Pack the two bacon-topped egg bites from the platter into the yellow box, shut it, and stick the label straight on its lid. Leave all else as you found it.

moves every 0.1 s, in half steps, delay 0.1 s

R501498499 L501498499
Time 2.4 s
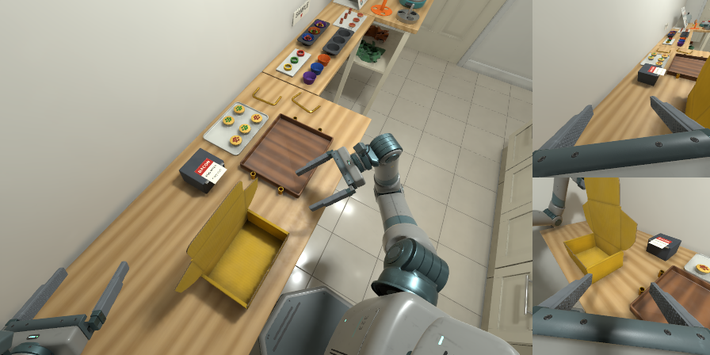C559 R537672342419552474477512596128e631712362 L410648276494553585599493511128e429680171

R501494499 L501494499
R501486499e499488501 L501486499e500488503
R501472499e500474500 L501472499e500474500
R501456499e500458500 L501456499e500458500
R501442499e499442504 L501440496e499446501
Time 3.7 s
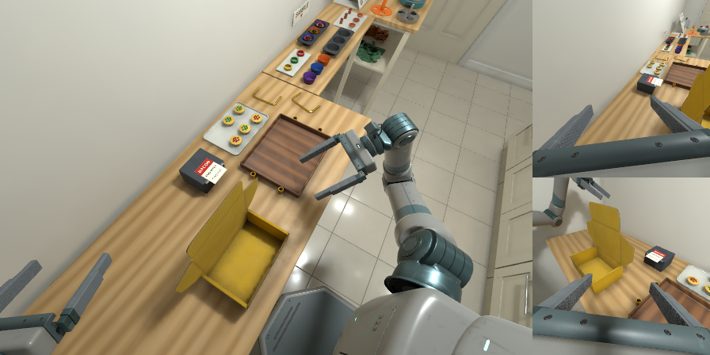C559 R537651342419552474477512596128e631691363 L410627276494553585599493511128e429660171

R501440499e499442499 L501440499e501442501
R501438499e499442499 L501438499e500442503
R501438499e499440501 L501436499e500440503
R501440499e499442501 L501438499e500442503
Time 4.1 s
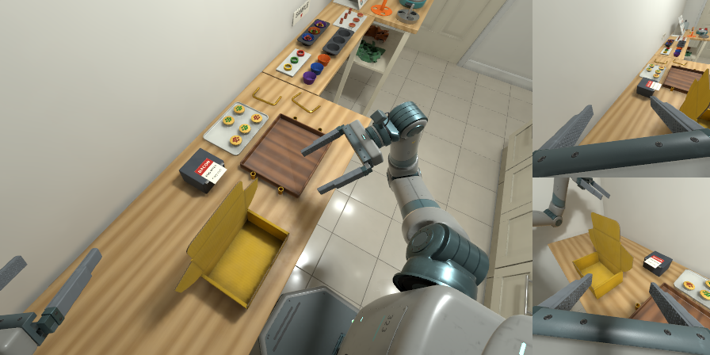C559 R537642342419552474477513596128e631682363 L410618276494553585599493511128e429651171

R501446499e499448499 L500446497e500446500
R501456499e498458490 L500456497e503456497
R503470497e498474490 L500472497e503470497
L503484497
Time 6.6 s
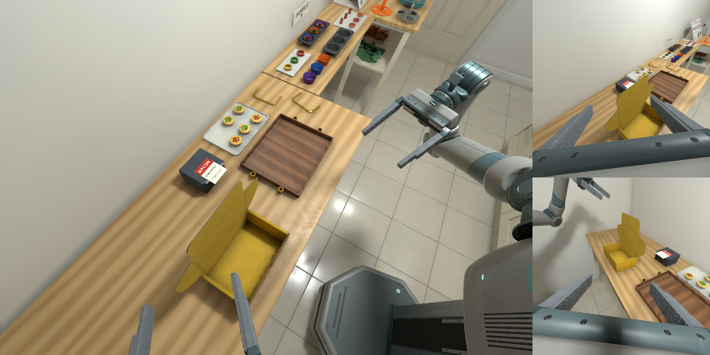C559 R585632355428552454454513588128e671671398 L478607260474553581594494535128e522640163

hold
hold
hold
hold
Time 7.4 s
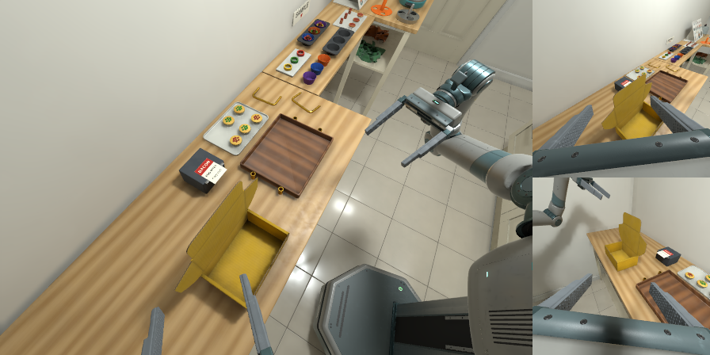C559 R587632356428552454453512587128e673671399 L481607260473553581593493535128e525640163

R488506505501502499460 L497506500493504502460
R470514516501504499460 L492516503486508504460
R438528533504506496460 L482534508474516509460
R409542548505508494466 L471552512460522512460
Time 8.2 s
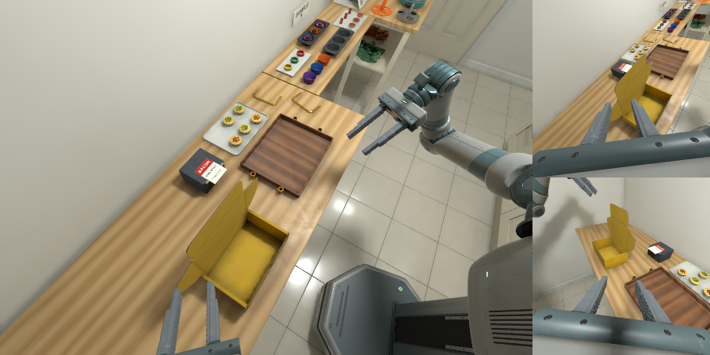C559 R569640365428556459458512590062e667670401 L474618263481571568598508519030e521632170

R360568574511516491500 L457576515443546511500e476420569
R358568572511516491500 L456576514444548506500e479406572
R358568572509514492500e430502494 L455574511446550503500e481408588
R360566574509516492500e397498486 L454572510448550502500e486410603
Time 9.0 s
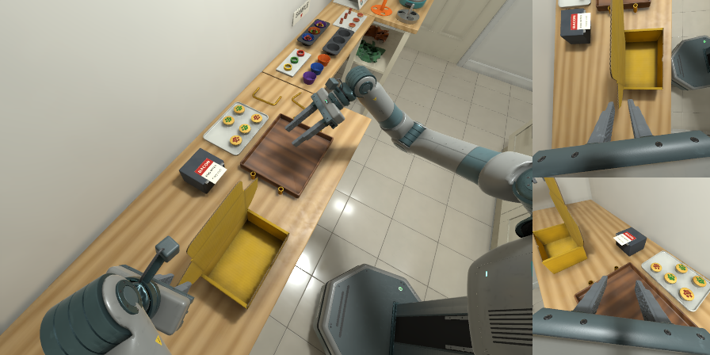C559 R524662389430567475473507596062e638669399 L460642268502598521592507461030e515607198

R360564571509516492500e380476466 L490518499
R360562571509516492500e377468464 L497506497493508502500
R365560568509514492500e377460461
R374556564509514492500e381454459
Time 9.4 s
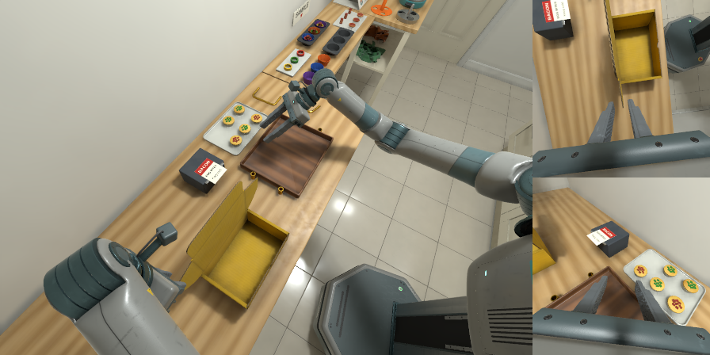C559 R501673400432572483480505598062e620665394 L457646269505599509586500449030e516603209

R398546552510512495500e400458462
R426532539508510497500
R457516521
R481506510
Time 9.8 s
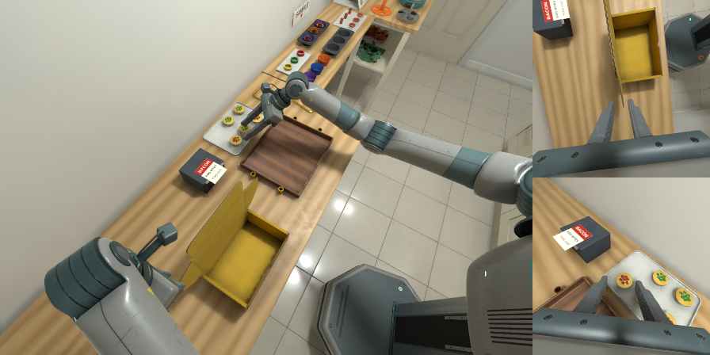C559 R484682409434575490486501599062e604659388 L456646269505599509586500449030e516603209

R495500503
hold
hold
hold
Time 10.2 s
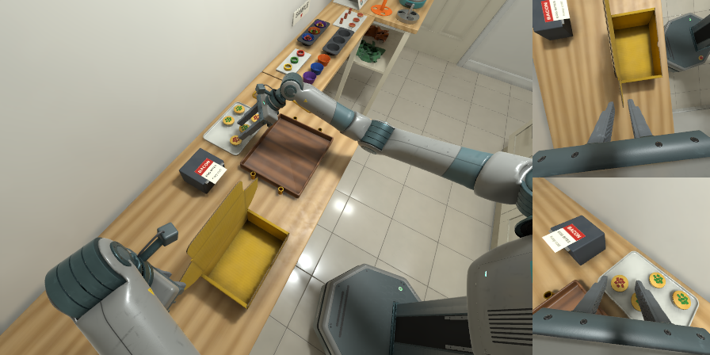C559 R481683411434575492488500599062e602658387 L456646269505599509586500449030e516603209

hold
hold
R503494497 L505498497
R504494496 L507496495
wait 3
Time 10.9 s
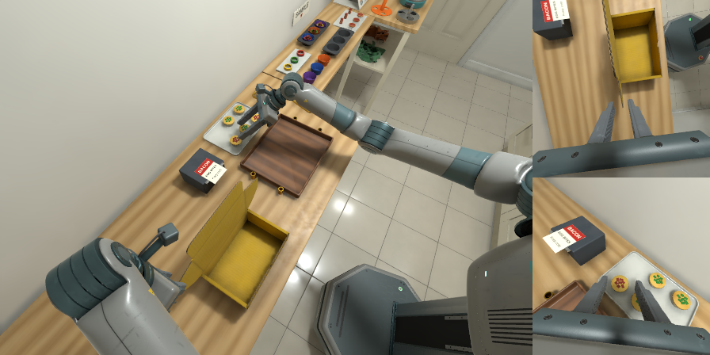C559 R481683411434575492488500599062e602658387 L457646268505599509586500449030e516603208

R501496499
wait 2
R497506497
R491518495
R483538495
R476552494
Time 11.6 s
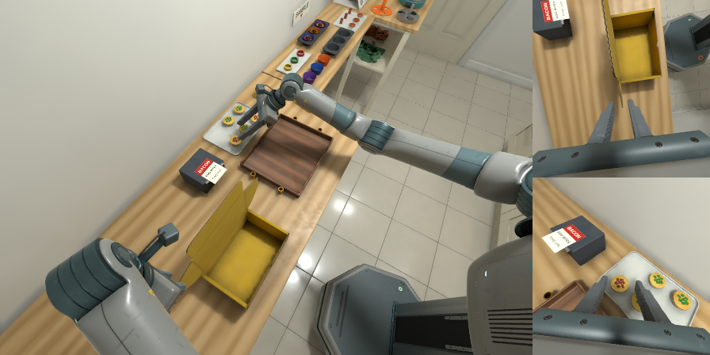C559 R481684411434575492488500599062e602658387 L457646268505599509586500449030e516603208

R473558495
R476556494
R481542494500500500500
R488528495500500500497
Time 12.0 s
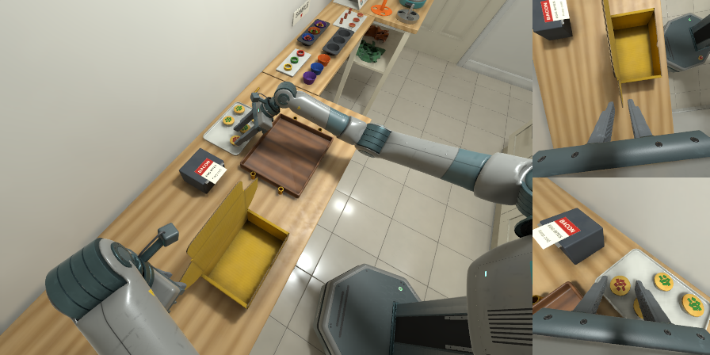C559 R476692410434575492488500599062e599659384 L457646268505599509586500449030e516603208

R494512498500500500496
R499504499500500500497
hold
R503498497500500500497
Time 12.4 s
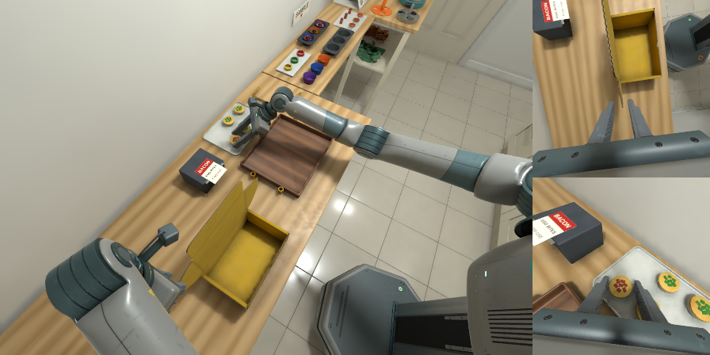C559 R475696410434575492488500599056e597659383 L457646268505599509586500449030e516603208

R503498497
R503498497500500500497
hold
R503498497500500500497
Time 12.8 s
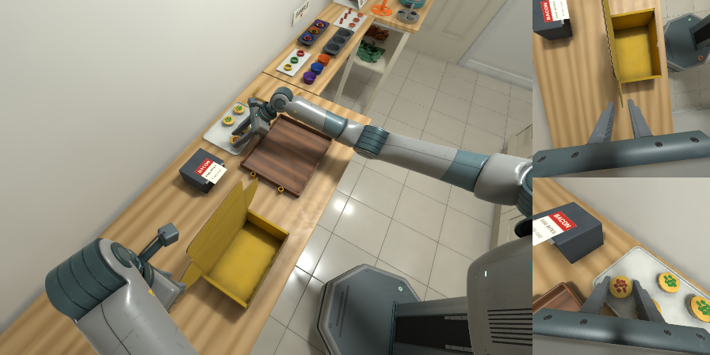C559 R475696410434575491488500599051e597659383 L457646268505599509586500449030e516603208

hold
R503496497
R501488499
R503474497
R511450488
R524430476500502500500e513502509
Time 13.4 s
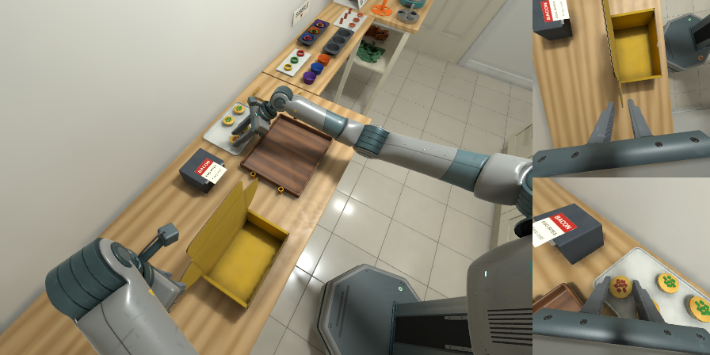C559 R475695410434575491488501599049e597658383 L457646268505599509586500449030e516603208

R547412453500504500500e532518515
R567404434500506500500
R583398416
R593398401500506500500
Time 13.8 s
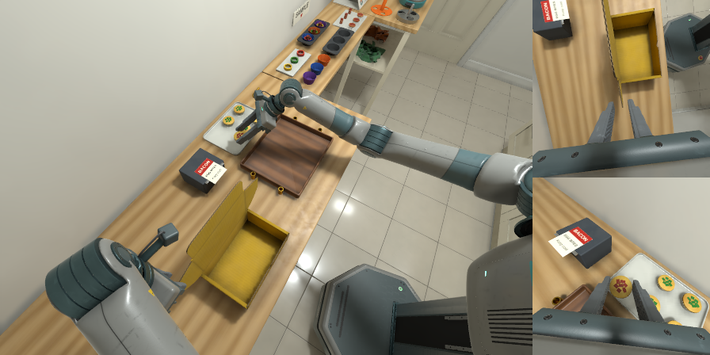C559 R481682403434575493490500600049e602660386 L457646268505599509586500449030e516603208

R595398392500506500500
R596400385499506499500e525514508
R592406378499506499500e508508499
R587410374499506499500e491504492
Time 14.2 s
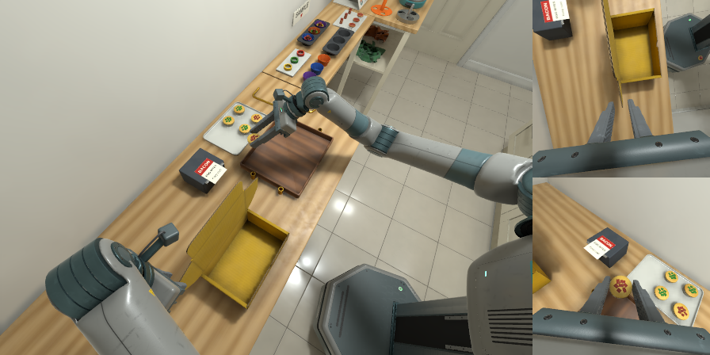C559 R496666387434575496494500600049e610664389 L457646268505599509586500449030e516603209

R578418363499506499500e480490493
R566428356499506499500e478462510
R552444345e473436521
R534462338500506497500e459422520
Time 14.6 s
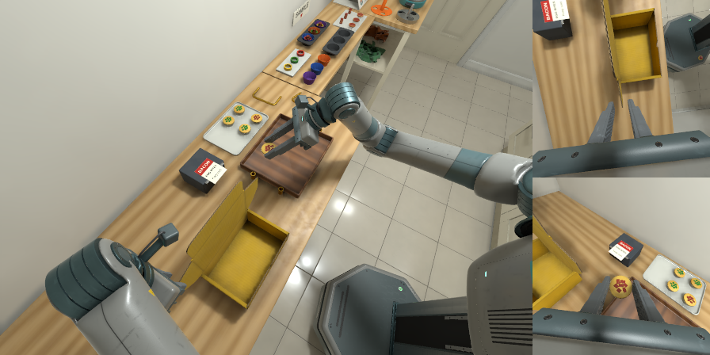C559 R508653366433575499498500600049e609663389 L457646268505599509586500449030e516603209

R512486332e440430498
R493506330499506499500e422446471
R471526333499506499500e412460451
R456542338499506499500e407478431
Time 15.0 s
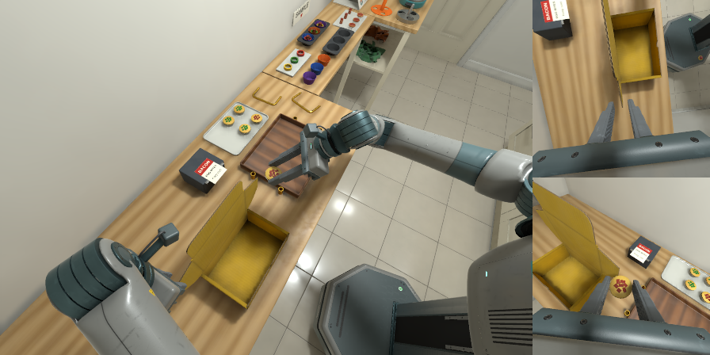C559 R509651340434575501501500600049e601652390 L457646268505599509586500449030e516603209

R445552345500506500500e409478425
R437560351500506500500e411488413
R432566357499506501500e419504401
R426572360499506501500
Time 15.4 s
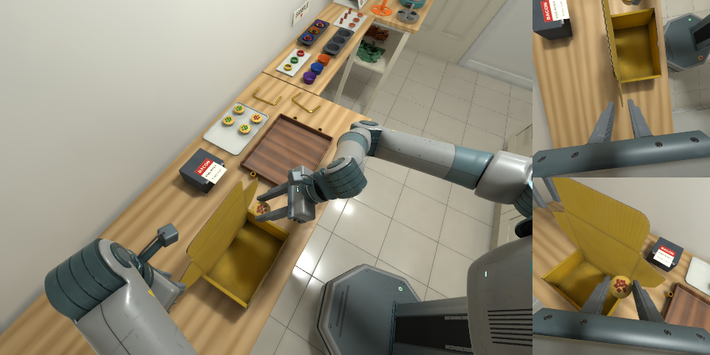C559 R500660316434575504505500600049e586648378 L457646268505599509586500449030e516603209

R424576366499506501500e430508392
R424580371e437506393
R437584388500504503500e452512404
R452592407
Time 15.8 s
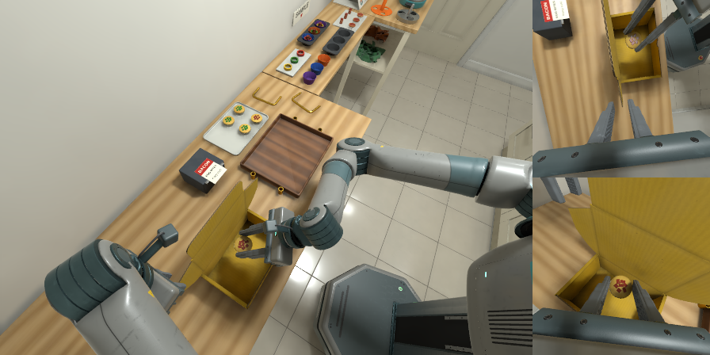C559 R488672295434575506509500600049e575650361 L457646268505599509586500449030e516603209

R473598434499502501500
R488600460
R496590480 L504498501
R501574493
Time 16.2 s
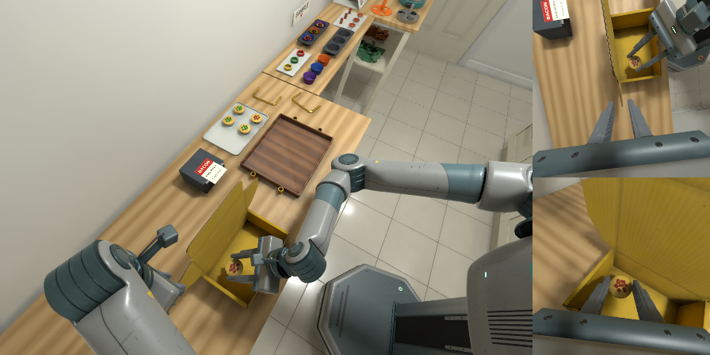C559 R483688284434575507510500599049e571655350 L457646268505599509586500449030e516604208

R501552499
R503532500
hold
hold
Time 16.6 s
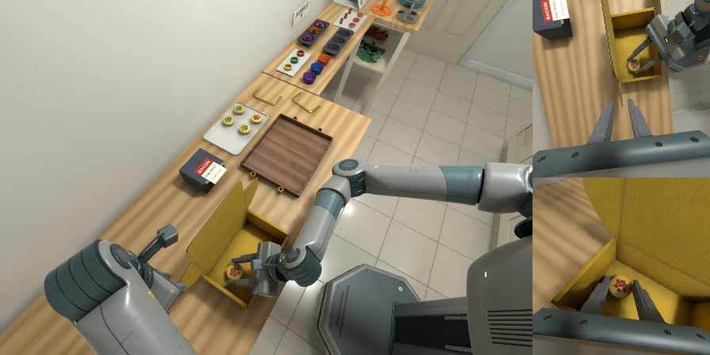C559 R483696283434575506510500599049e574660348 L457646268505599509586500449030e516604208

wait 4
R503498503
hold
hold
R503498503
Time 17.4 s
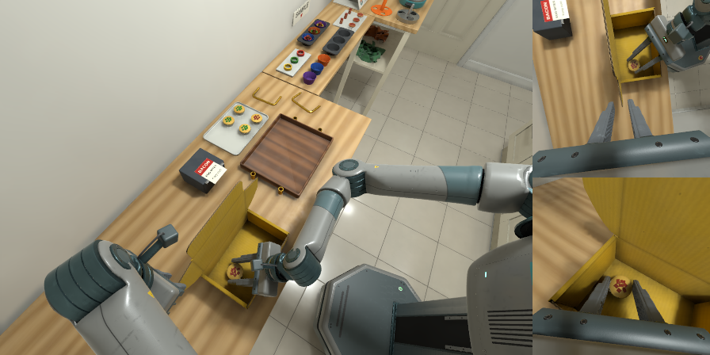C559 R483697284434575506510500599049e574661349 L457646268505599509586500449030e516604209

hold
hold
R501500501500500500510
hold
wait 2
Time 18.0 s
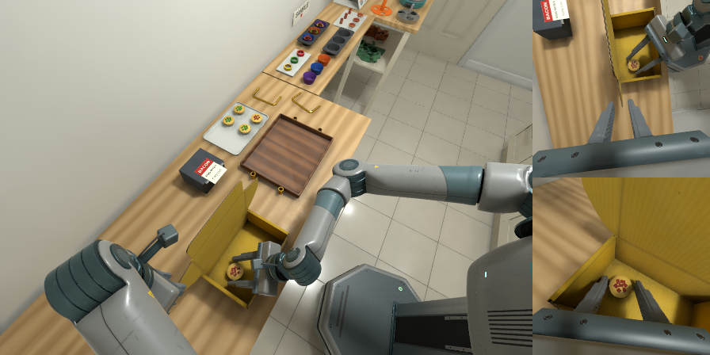C559 R483697284434575506510500599059e574661349 L457646268505599509586500449030e516604209

R503490500
R503478500
R503454500
R504426501
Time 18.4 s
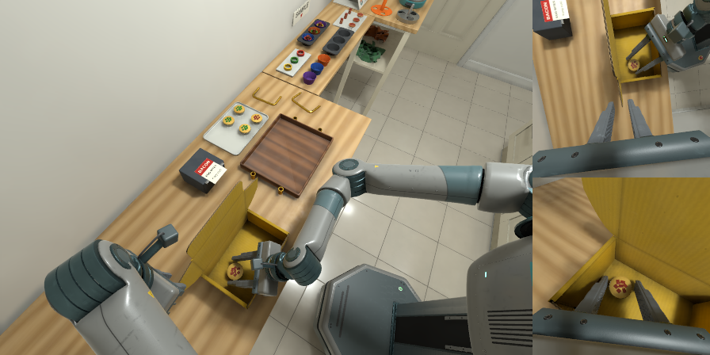C559 R483695284434575506510500600059e574661349 L457646268505599509586500449030e516604209

R509404505
R518392513
R536404535500502500503e491438543
R558428562500504500500e510440576
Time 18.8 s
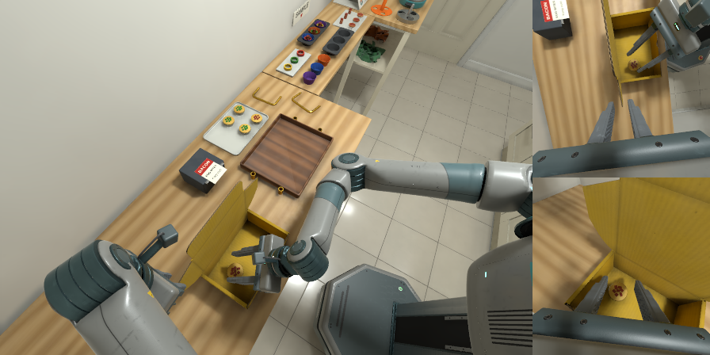C559 R485681285434575506510501600059e571655350 L457646268505599509586500449030e516604209

R578458593
R594482618501506499500
R600498634501506499500
R601506645501508499500
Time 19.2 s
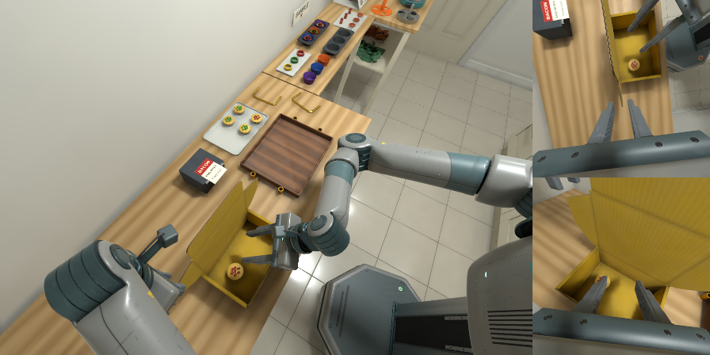C559 R496674299434575508512500599062e575648364 L457646268505599509586500449030e516604208

R594508650
R587510655499506499500e624498623
R578510660499506499500e633488621
R568510664500508500500e639482612
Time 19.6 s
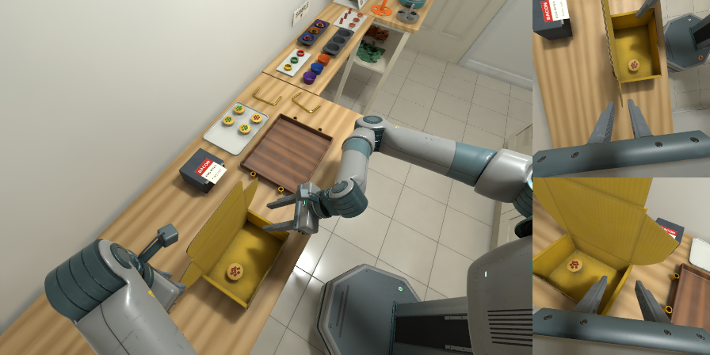C559 R510676323435575510516500599062e592649384 L457646268505599509586500449030e516604208

R557508668500508500500e641478601
R546510669501508499500e639470591
R536510671
R526508673500506500500e628478560
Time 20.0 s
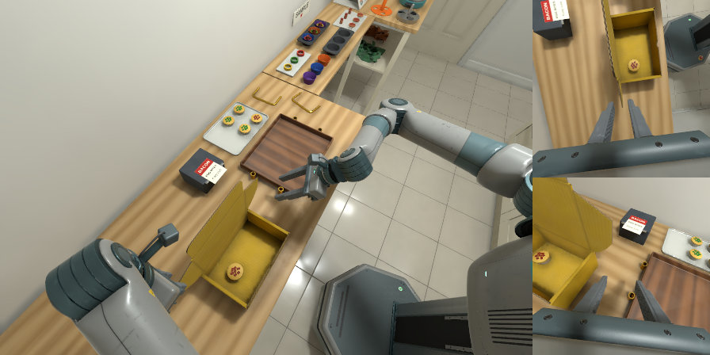C559 R519678349435575513520501598062e614646401 L457646268505599509586500449030e516604209

R518508673500508500500e615478548
R506506674
R496506673501508501500
R486506672501508501500
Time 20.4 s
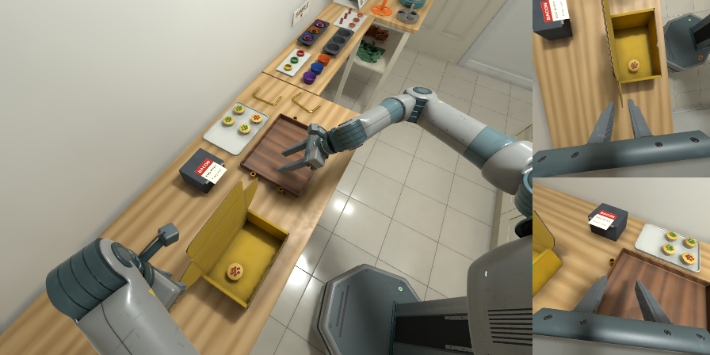C559 R521679377436575514523501597062e634641411 L457646268505599509586500449030e516604209

R476508671501508501500
R466508671501508501500
R455506668
R445504665501506501500e464490495
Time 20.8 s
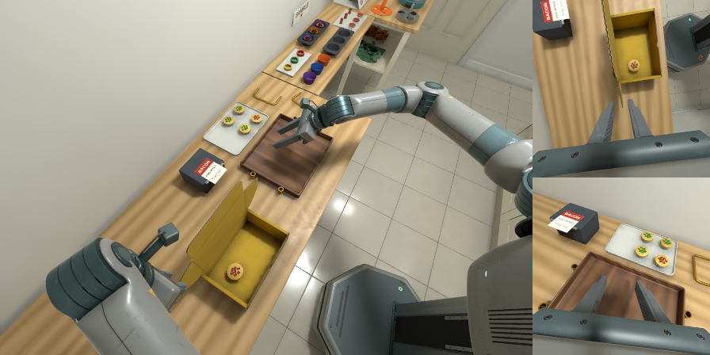C559 R516681404436575517527500596062e641638413 L457646268505599509586500449030e516604209

R440504658501508501500
R435504648501508501500
R441504627
R452502596501504501500
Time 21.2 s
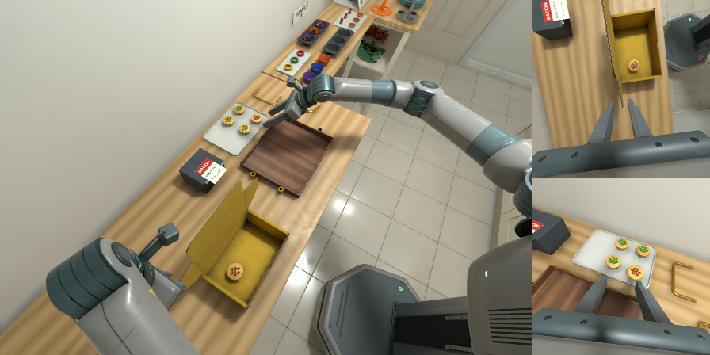C559 R507682430437575519530501595062e636636413 L457646268505599509586500449030e516604209

R467500562501504501500
R483498531
hold
hold
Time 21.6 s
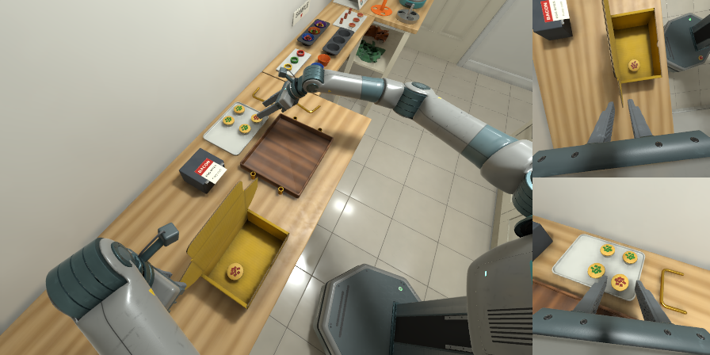C559 R502683441437575520531501595062e628636410 L457646268505599509586500449030e516604208

hold
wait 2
R500496494
R498496493
hold
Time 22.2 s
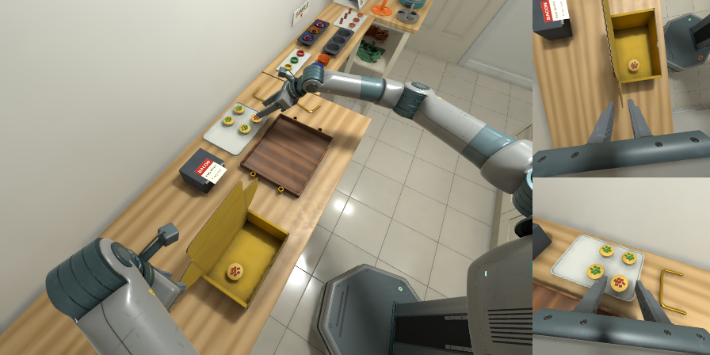C559 R501683441437575521532500595062e628636410 L457646268505599509586500449030e516604208

R500496494
hold
hold
R497506497
R493516499
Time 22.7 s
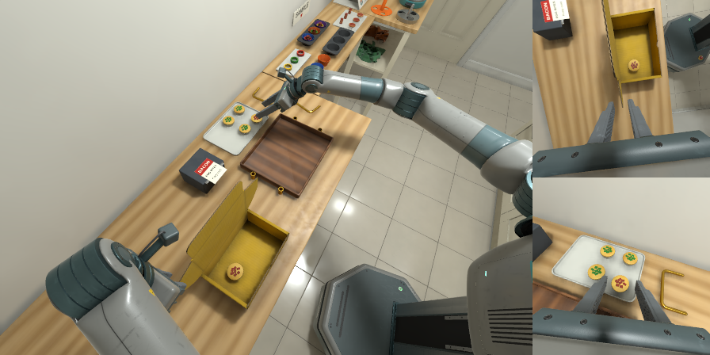C559 R501683440437575521532500595062e627636410 L457646268505599509586500449030e516603208

R485536502
R479550506
R476558506501500499500
R476554506
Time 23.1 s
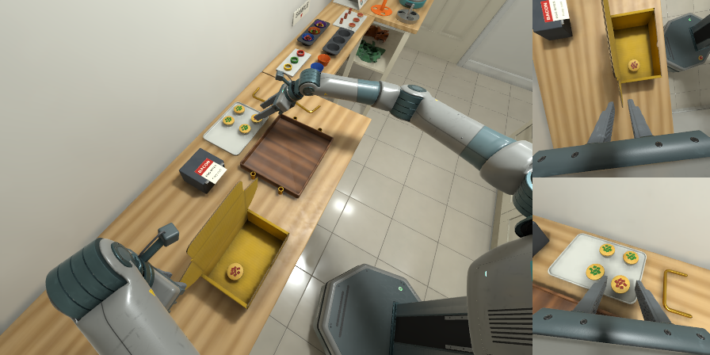C559 R499688441437575521532501595062e625638409 L457646268505599509586500449030e516603208

R483540504
R487526502501500501497
R494512500501500501496
R499504499
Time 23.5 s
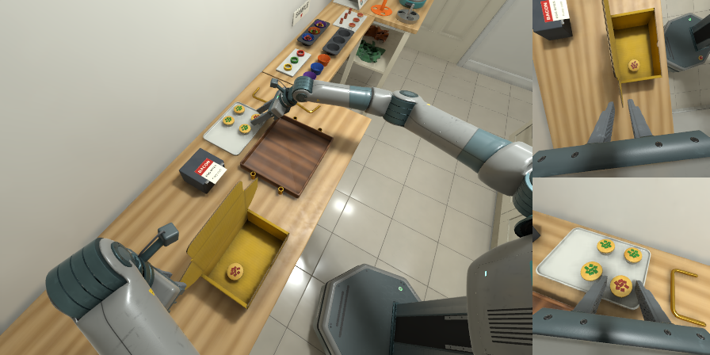C559 R495696442437575521531500595060e620641406 L457646268505599509586500449030e516604208

R500498497500500500497
hold
R501496499500500500497
R501496499
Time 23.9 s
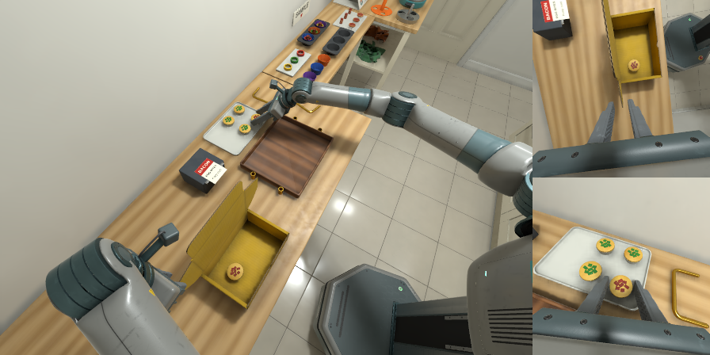C559 R495697442437575521531500595055e620642405 L457646268505599509586500449030e516604208

R503496497501500501497
R503496497
R503496497500500500497
hold
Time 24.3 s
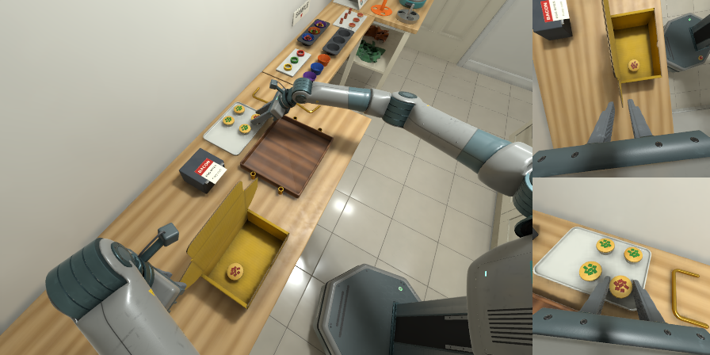C559 R495697442437575521531500595050e620642405 L457646268505599509586500449030e516604208

hold
hold
R501486496
R502474494
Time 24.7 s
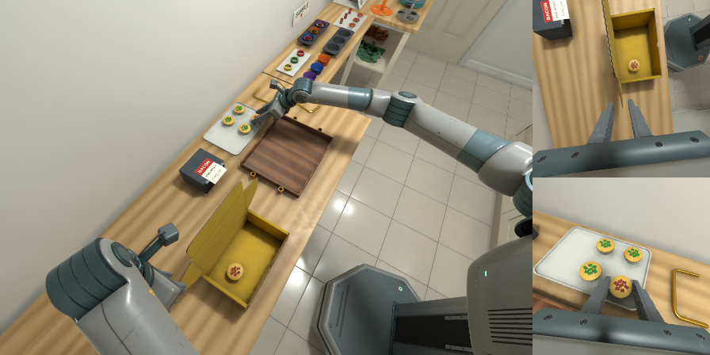C559 R495697442437575521531500595049e620642405 L457646268505599509586500449030e516604208

R504456480
R507444458
R514440421
R517442387
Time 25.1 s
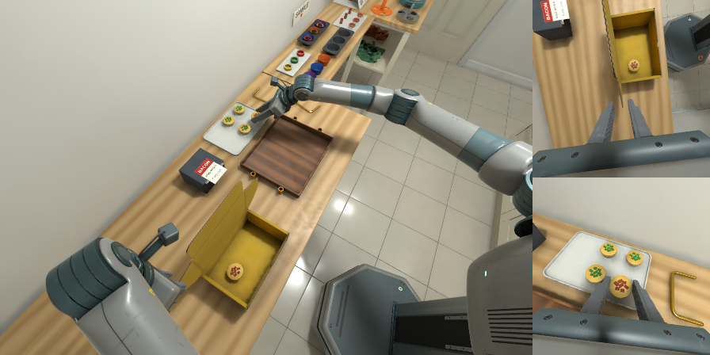C559 R495690439437575521531500595049e621640407 L457646268505599509586500449030e516603208

R522448357
R524454340
R529456331
R531456327e490500496
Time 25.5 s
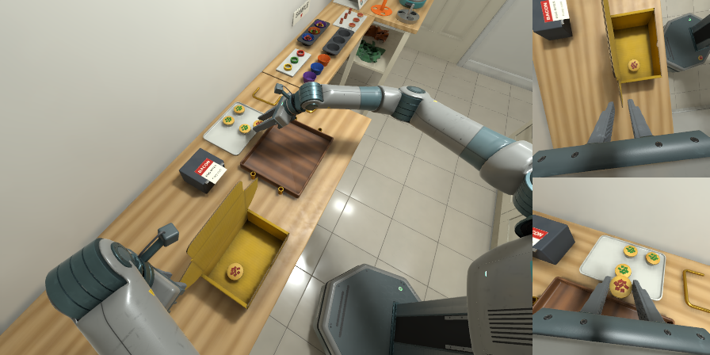C559 R499682417437575521531500595049e626639409 L457646268505599509586500449030e516603208

R531454327e480500493
R532452328e464500487
R533452327e451500480
R533452327
